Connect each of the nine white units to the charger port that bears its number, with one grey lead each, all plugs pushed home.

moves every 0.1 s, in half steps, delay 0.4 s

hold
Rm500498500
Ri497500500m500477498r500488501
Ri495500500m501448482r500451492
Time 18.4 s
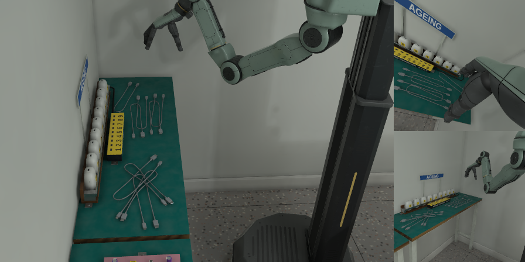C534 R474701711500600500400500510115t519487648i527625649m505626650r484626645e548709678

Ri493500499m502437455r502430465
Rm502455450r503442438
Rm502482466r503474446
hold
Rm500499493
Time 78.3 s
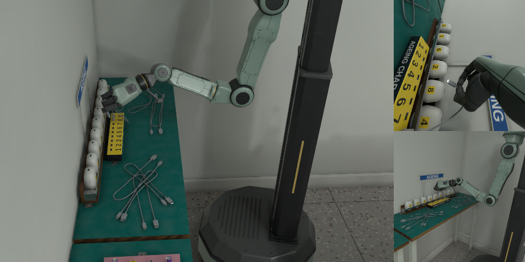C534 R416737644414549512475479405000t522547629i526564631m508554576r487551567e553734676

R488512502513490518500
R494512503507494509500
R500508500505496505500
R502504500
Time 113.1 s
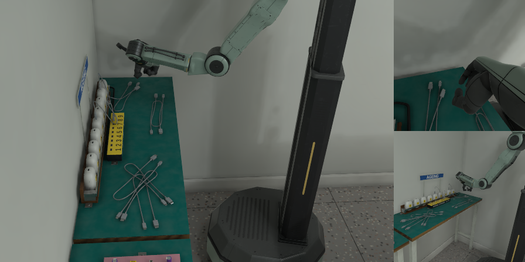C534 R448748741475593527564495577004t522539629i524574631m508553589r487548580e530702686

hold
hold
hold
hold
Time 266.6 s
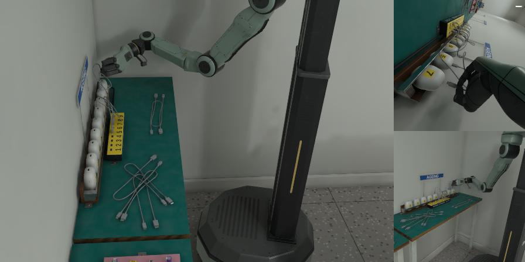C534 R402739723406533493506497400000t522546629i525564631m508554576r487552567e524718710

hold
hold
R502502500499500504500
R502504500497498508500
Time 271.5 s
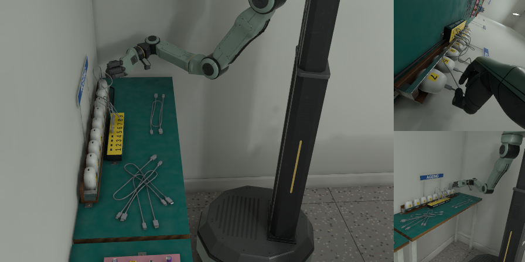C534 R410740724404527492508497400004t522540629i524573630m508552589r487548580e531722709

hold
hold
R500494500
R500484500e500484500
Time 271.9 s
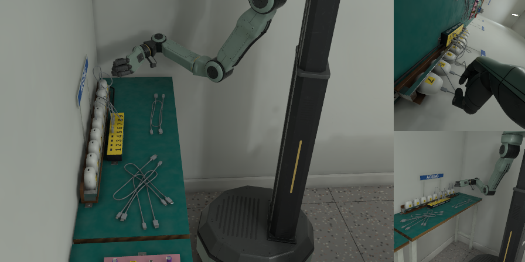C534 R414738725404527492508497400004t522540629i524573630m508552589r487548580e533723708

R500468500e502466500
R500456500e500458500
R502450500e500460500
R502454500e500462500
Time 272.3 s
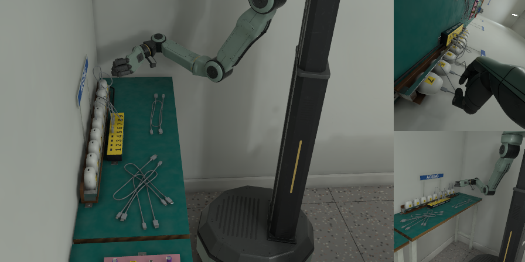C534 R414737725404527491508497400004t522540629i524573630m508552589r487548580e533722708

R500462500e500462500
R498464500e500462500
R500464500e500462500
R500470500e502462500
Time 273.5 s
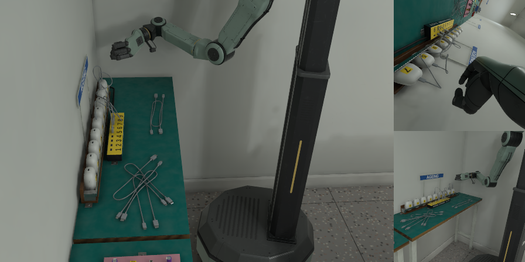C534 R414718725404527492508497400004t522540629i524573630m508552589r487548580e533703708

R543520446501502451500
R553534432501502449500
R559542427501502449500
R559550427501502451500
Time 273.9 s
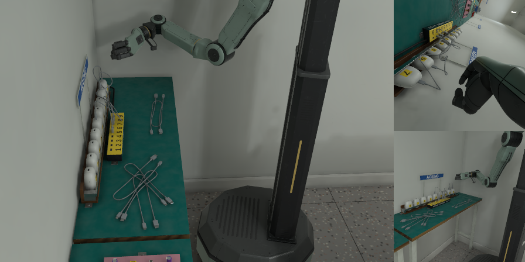C534 R418719721410542493506496400004t522540629i524573630m508552589r487548580e534704706

R557552430502502453500t500498500i500502500
R557554430502502453500t500497500
R557556430500502454500
R555558432500500456500t500499500
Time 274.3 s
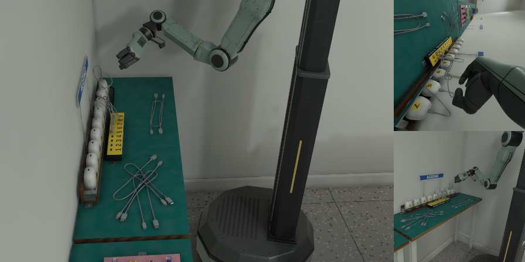C534 R432729705432573495503496400004t522540629i524573630m508552589r487548580e538708698

R555562432500500456500
R556564434500502456500
R554564436502502453500
R552568438501502451500
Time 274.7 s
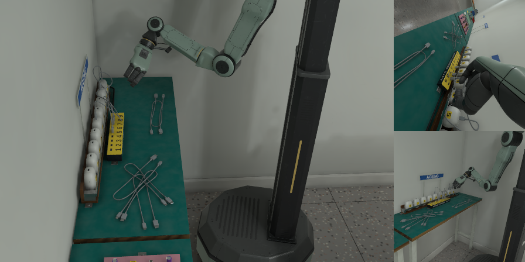C534 R446743690461592497500497400007t522537629i524575630m508552589r487548580e541710691

R545568445500502454500
R531552463499502466500
R516532482499502480500
R507516493500500488500
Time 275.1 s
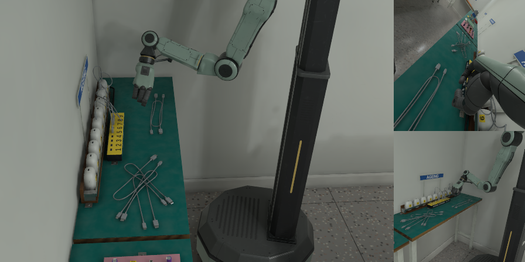C534 R458756677492600499497499400007t522537629i524575630m508552589r487548580e540710686

R504508497
R500504500500500498500
R500502500
hold
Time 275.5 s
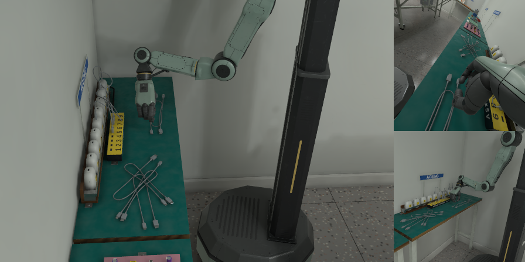C534 R465767670515599499496500400007t522537629i524575630m508552589r487548580e536709685

hold
hold
R502506500500492500500
R506514499500486500500
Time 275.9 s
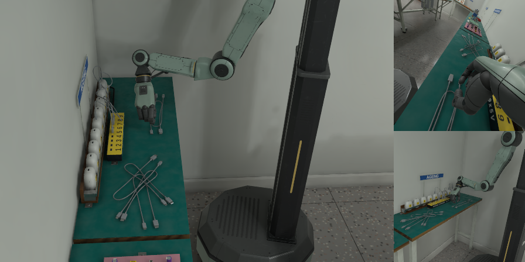C534 R465768670517598499496500400007t522537629i524575630m508552589r487548580e536708685

R506522499500488500500
R504526501500492500500
R504526501
R504524501
R502518500
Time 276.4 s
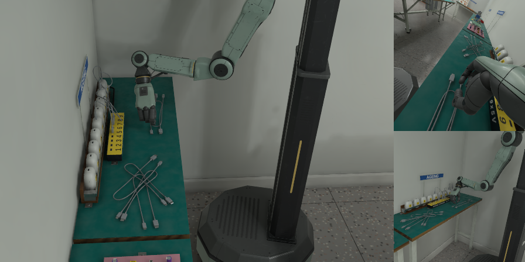C534 R466770670517599500503500400007t522537629i524575630m508552589r487548580e534708685

R500512500
R502506500
hold
hold
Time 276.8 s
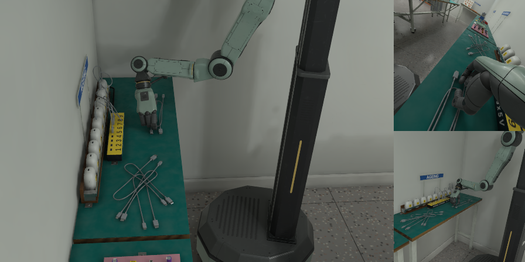C534 R467775670517598501505500400007t522537629i524575630m508552589r487548580e534708685

Rt500501500i500498500
Rt500505500i500495500
hold
Ri501495500
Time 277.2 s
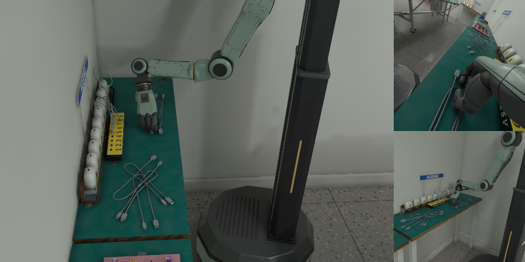C534 R467776670517599501505500400007t522537628i524575630m508552589r487548580e534708685

Rt500502500i501495500
Rt500502500i501495500
Rt500503500i500495500
Rt500503500i500496500
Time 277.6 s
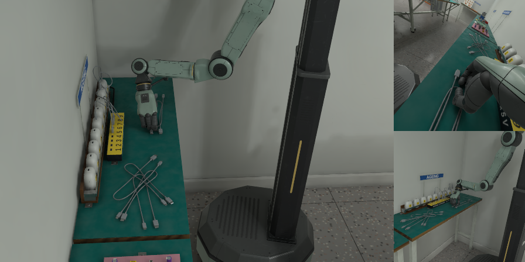C534 R467776670517599501505500400000t522542628i524569631m508552589r487548580e534708685

Rt500504500i500497500
Rt500504500
Rt500504500
Rt500504500i501496499
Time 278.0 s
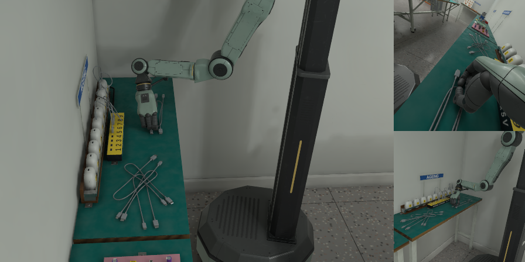C534 R467776670517599501505500400000t522545628i525564631m508552589r487548580e534708685

Rt500504500
Rt500502498i500497498
Rt501508496i501492495m500500498r500500497
Rt502513492i503487491m500500496r500500496
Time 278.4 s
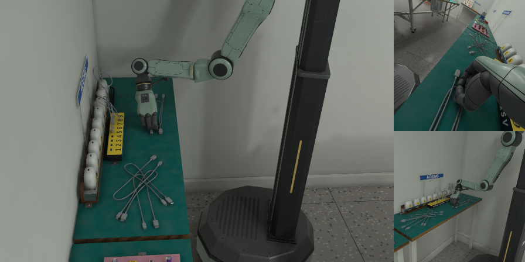C534 R467776670517599501505500400000t522548629i525563632m508552589r487548580e534708685

Rt502511494i503489493
R500496500t501510495i502490494m500500496r500500497
R500490498t501508496i502492495m500500496r500500497
R499488492t501507496m500500496r500500497
R500488482500500498500m500500496r500501497
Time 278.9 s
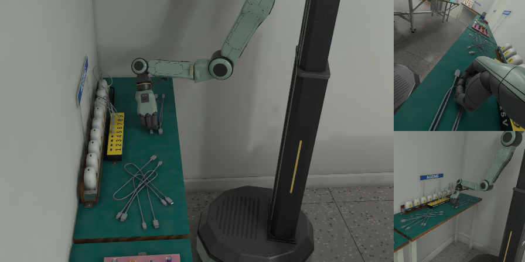C534 R467776670517599501505500400000t522548629i525563631m508553586r487548576e534708685

R500488474t501508496m500500496r500501497
R498486470498500498500m500500496r500501497
R498490472498500498500r500501497
R499492478498500498500i501491495m500501498
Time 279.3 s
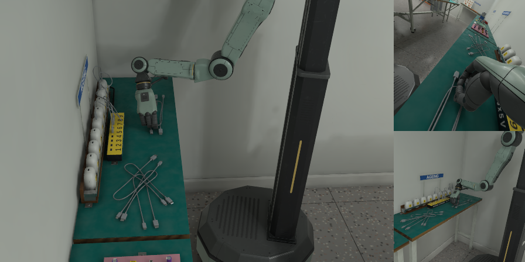C534 R467774667518598501505500400000t523548629i526563631m508553580r487549572e534708685

R500496488t501509495i501491494r500501498
Rr500502499
Ri502490494
Rt501510495
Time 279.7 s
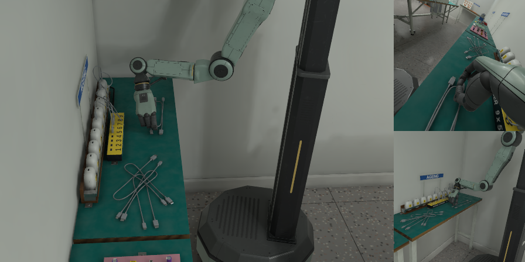C534 R467772662519598500505499400000t523548629i526563631m508553576r487550568e534708683

hold
hold
R497498478500502498500t499511494i498490493
R497496452497502494500
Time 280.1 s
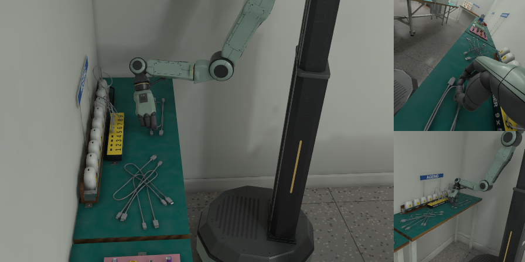C534 R467772662519598499505498400000t525548629i529562632m508554576r487552568e534708683

R495494420495502493500
R494492396493502491500t498512493
R492492386492504489500i497489493
R494490384490504489500t499514492i497488492
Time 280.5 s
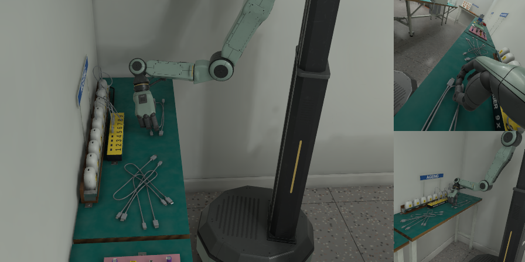C534 R467771654522598498504497400000t526548629i531562632m508554576r487552568e533708682

R495478390489506491500t500515491i500486490
R494464396489508491500
R494436414489510493500
R497410434487512494500
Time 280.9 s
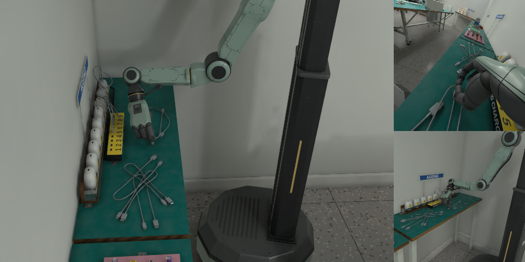C534 R466769632529595493502492400000t522548629i525563632m508554576r487552568e528705675

R498400442487512496500
R497400452487512496500
R499404492485514496500
R501408540484516498500
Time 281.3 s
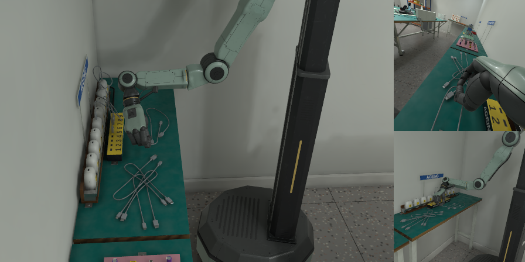C534 R465756612534593484494485401000t522548629i525563632m508554576r487552568e526704669

R504414574484516500500
R505422592484518500500
R504430600484518502500
R506436602484518504500
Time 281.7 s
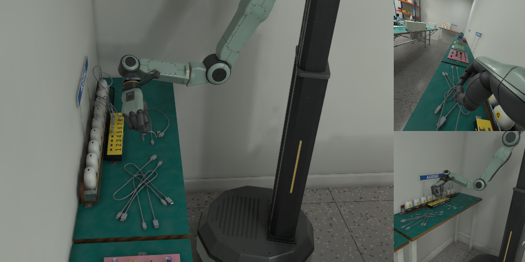C534 R465732611532590469482474405000t522548629i525563632m508554576r487552568e529706671

R506440604488516504500
R506446604490512503500
R505460584494506503500
R502474556
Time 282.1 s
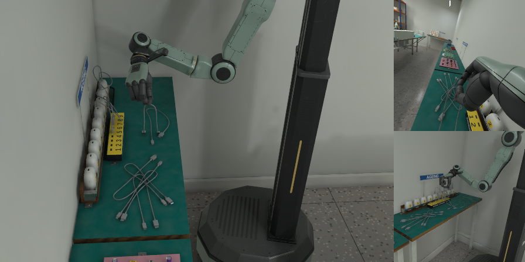C534 R465716632524586455470462412000t522548629i525563632m508554576r487552568e536709680

R500488528500500500500
hold
hold
R500498502
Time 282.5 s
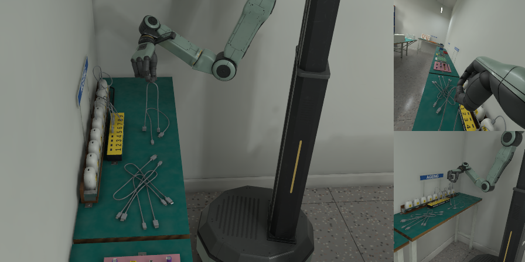C534 R466708647520585450467458415000t522548629i525563632m508554576r487552568e537709686

hold
hold
hold
hold
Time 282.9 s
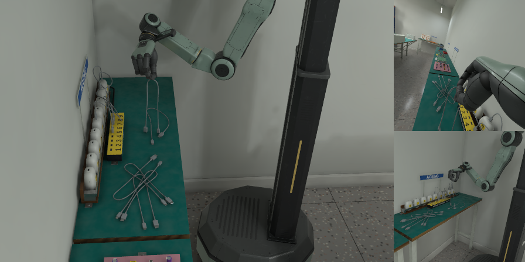C534 R466708648520585451467458415000t522548629i525563632m508554576r487552568e537709687

hold
R499480504502506498500
R497460508501512496500
R496460513503518494500
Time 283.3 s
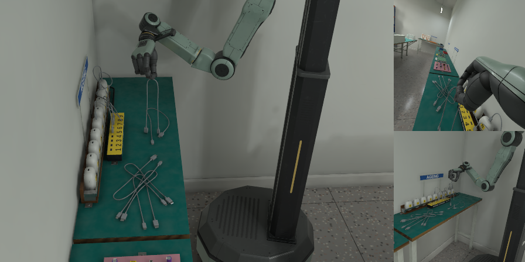C534 R466708648520585451467458415000t522548629i525563632m508554576r487552568e537709687

R496472515503522490500
R494486517504528487500
R493496521506534485500
R493500525506540483500
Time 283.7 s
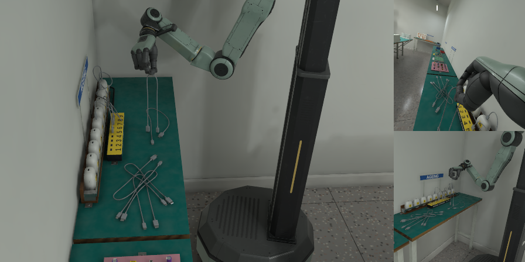C534 R465702650518585450458461418000t522548629i525563632m508554576r487552568e536708687

R492502529507546481500
R492500533511552480500
R491500536511556480500
R491500536511558480500i503485490
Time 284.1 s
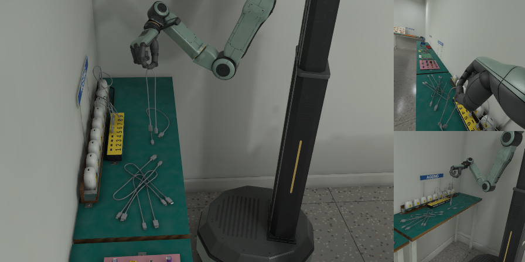C534 R464700654515585449434470431000t522548629i525563632m508554576r487552568e540710688

R491500536514560482500
R491498536514560486500
R492500533514560488500t502515491
R492500533515560490500
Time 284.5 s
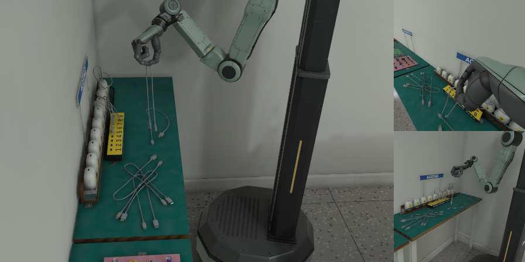C534 R461700663507587451408487464000t522548629i525563632m508554576r487552568e546712687

R492498533513560490500
R492500533511562492500
R492500531511562494500
R492500531510562497500
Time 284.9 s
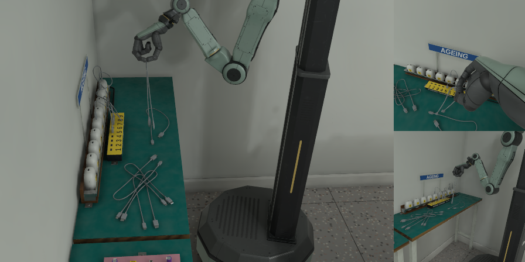C534 R459700671495591459400499509000t523548629i526563632m508554576r487552568e550713684

R492500531508564497500
R492502527506560499500
R491500523506554499500
R493500521504546499500
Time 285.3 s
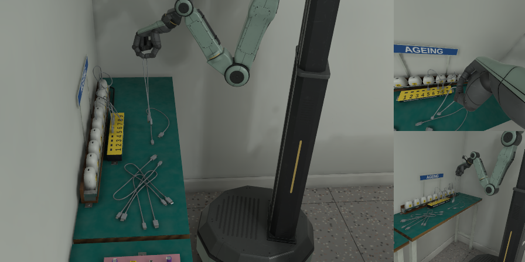C534 R456700679482594471416501555000t523548629i526563632m508554576r487552568e550713680

R494502517502540500500
R496508515502534500500
R496514513500528500500
R497522508500520500500
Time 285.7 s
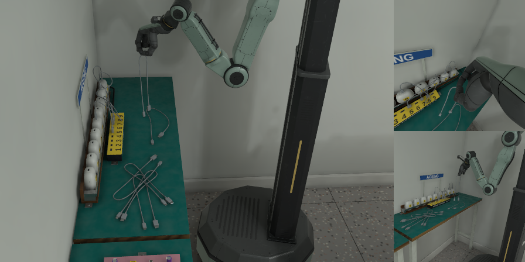C534 R454700686471595485450499586000t523548629i526563632m508554576r487552568e546712677

R497530508502514500500
R493540521
R487548540502500502500
R481552569504500501500
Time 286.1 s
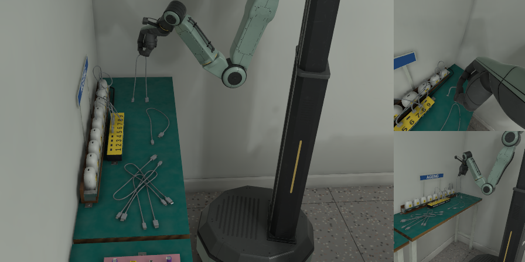C534 R453703689469594490466499594000t523548629i526563632m508554576r487552568e545712675

R476554592504500499500
R473558601504500497500
R473562601503502495500
R473564597503504495500
